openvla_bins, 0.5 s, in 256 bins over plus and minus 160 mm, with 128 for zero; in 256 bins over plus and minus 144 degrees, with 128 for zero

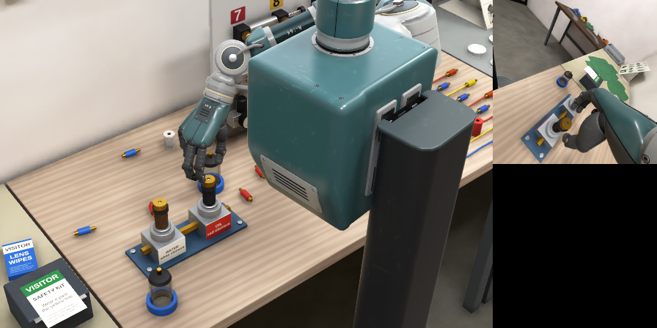R -75 7 1526, 0 78 63, -58 51 -63, 50, tips 15 14 124, 24 79 125, 6 80 125, -10 40 66, -21 39 60. Base. Camera 1136, 1 -78 -63

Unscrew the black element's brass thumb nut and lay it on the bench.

128 145 142 128 128 128 38 128 138 128 128 119 128 128 119 128 128 128 128 128 128 128 128 128 128
